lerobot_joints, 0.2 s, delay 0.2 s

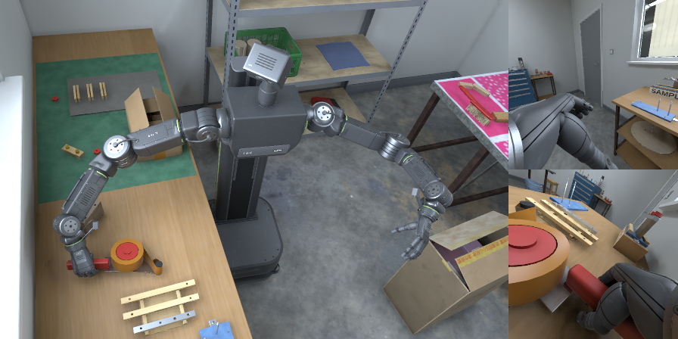R joints -6 76 -7 55 125 -56 -60, 391 -628 14, -3 18 -98, 98 17 1, 2, tips 14 14 103, 17 33 96, 4 24 85, -7 22 82, -18 35 86. L joints 60 67 -43 81 116 -59 2, 582 333 280, 3 -68 -74, -97 17 -19, 81, tips 12 11 103, 18 -89 104, 3 -90 106, -11 -90 102, -23 -88 86. Torso joints 661. Base. Camera 1069 -392 1336, -61 24 -76, 22 97 12
{"right_j1.pos": -5.9, "right_j2.pos": 76.0, "right_j3.pos": -6.9, "right_j4.pos": 54.5, "right_j5.pos": 125.4, "right_j6.pos": -55.7, "right_j7.pos": -59.6, "right_grip.pos": 3, "right_thumb_x.pos": 13.7, "right_thumb_y.pos": 13.7, "right_thumb_z.pos": 102.9, "right_index_x.pos": 16.7, "right_index_y.pos": 32.8, "right_index_z.pos": 95.8, "right_middle_x.pos": 4.4, "right_middle_y.pos": 24.3, "right_middle_z.pos": 85.2, "right_ring_x.pos": -7.0, "right_ring_y.pos": 21.7, "right_ring_z.pos": 81.5, "right_little_x.pos": -18.0, "right_little_y.pos": 35.0, "right_little_z.pos": 85.9, "left_j1.pos": 59.6, "left_j2.pos": 66.7, "left_j3.pos": -42.6, "left_j4.pos": 80.8, "left_j5.pos": 116.1, "left_j6.pos": -58.8, "left_j7.pos": 1.6, "left_grip.pos": 100, "left_thumb_x.pos": 12.3, "left_thumb_y.pos": 11.0, "left_thumb_z.pos": 103.0, "left_index_x.pos": 18.1, "left_index_y.pos": -88.8, "left_index_z.pos": 104.3, "left_middle_x.pos": 3.2, "left_middle_y.pos": -90.0, "left_middle_z.pos": 105.7, "left_ring_x.pos": -10.8, "left_ring_y.pos": -89.9, "left_ring_z.pos": 102.3, "left_little_x.pos": -23.1, "left_little_y.pos": -87.8, "left_little_z.pos": 85.7, "t1.pos": 660.6, "forward.pos": 0.0, "left.pos": 0.0, "turn_left.pos": 0.0}

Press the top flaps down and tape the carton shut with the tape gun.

{"right_j1.pos": -6.2, "right_j2.pos": 76.3, "right_j3.pos": -6.9, "right_j4.pos": 54.9, "right_j5.pos": 125.3, "right_j6.pos": -55.4, "right_j7.pos": -59.2, "right_grip.pos": 0, "right_thumb_x.pos": 11.2, "right_thumb_y.pos": 13.1, "right_thumb_z.pos": 104.3, "right_index_x.pos": 14.1, "right_index_y.pos": 23.7, "right_index_z.pos": 85.7, "right_middle_x.pos": 4.7, "right_middle_y.pos": 24.5, "right_middle_z.pos": 81.6, "right_ring_x.pos": -6.9, "right_ring_y.pos": 21.5, "right_ring_z.pos": 78.9, "right_little_x.pos": -13.3, "right_little_y.pos": 25.1, "right_little_z.pos": 76.3, "left_j1.pos": 59.6, "left_j2.pos": 66.7, "left_j3.pos": -42.6, "left_j4.pos": 80.8, "left_j5.pos": 116.1, "left_j6.pos": -58.8, "left_j7.pos": 1.6, "left_grip.pos": 100, "left_thumb_x.pos": 12.4, "left_thumb_y.pos": 11.0, "left_thumb_z.pos": 103.0, "left_index_x.pos": 18.0, "left_index_y.pos": -89.0, "left_index_z.pos": 104.7, "left_middle_x.pos": 3.2, "left_middle_y.pos": -90.1, "left_middle_z.pos": 105.7, "left_ring_x.pos": -10.8, "left_ring_y.pos": -90.1, "left_ring_z.pos": 102.2, "left_little_x.pos": -23.1, "left_little_y.pos": -88.0, "left_little_z.pos": 85.7, "t1.pos": 660.7, "forward.pos": 0.1, "left.pos": 0.0, "turn_left.pos": 0.0}
